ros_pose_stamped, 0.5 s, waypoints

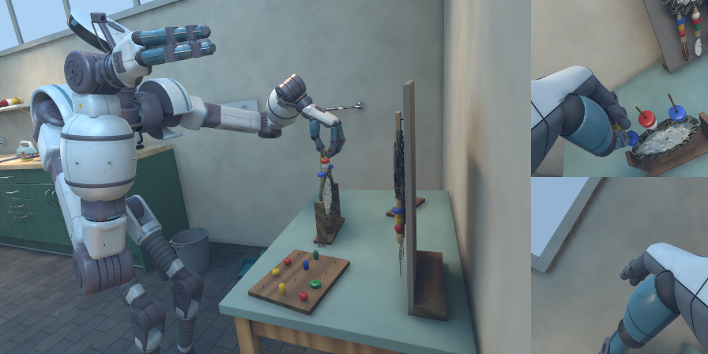R 740 -226 596, 73 68 3, 68 -72 -9, 119, tips 21 -14 152, 30 130 154, 6 130 155. L 682 347 273, 0 0 -100, -99 -17 0, 3, tips 22 -47 153, 33 -67 154, 9 -73 154. Base. Camera 1161 -660 501, -58 77 -25, 81 57 -13
right_pose: {position: {x: 0.7395, y: -0.2258, z: 0.5958}, orientation: {x: -0.658, y: -0.228, z: -0.655, w: 0.293}}
right_gripper: {position: 0.1190}
right_thumb: {thumb_x: 0.0213, thumb_y: -0.0136, thumb_z: 0.1519}
right_index: {index_x: 0.0300, index_y: 0.1296, index_z: 0.1536}
right_middle: {middle_x: 0.0057, middle_y: 0.1303, middle_z: 0.1545}
left_pose: {position: {x: 0.6822, y: 0.3468, z: 0.2732}, orientation: {x: -0.765, y: 0.644, z: 0.001, w: 0.001}}
left_gripper: {position: 0.0031}
left_thumb: {thumb_x: 0.0217, thumb_y: -0.0467, thumb_z: 0.1533}
left_index: {index_x: 0.0334, index_y: -0.0671, index_z: 0.1541}
left_middle: {middle_x: 0.0089, middle_y: -0.0731, middle_z: 0.1544}
base: {forward: 0.0000, left: 0.0000, turn_left: 0.000}

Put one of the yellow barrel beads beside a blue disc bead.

right_pose: {position: {x: 0.7394, y: -0.2258, z: 0.5958}, orientation: {x: -0.658, y: -0.228, z: -0.655, w: 0.293}}
right_thumb: {thumb_x: 0.0212, thumb_y: -0.0135, thumb_z: 0.1519}
right_index: {index_x: 0.0300, index_y: 0.1295, index_z: 0.1536}
right_middle: {middle_x: 0.0057, middle_y: 0.1302, middle_z: 0.1545}
left_pose: {position: {x: 0.6821, y: 0.3467, z: 0.2630}, orientation: {x: -0.765, y: 0.644, z: 0.001, w: 0.001}}
left_gripper: {position: 0.0000}
left_thumb: {thumb_x: 0.0219, thumb_y: -0.0583, thumb_z: 0.1496}
left_index: {index_x: 0.0334, index_y: -0.0651, index_z: 0.1541}
left_middle: {middle_x: 0.0084, middle_y: -0.0644, middle_z: 0.1506}
base: {forward: -0.0001, left: 0.0000, turn_left: 0.000}
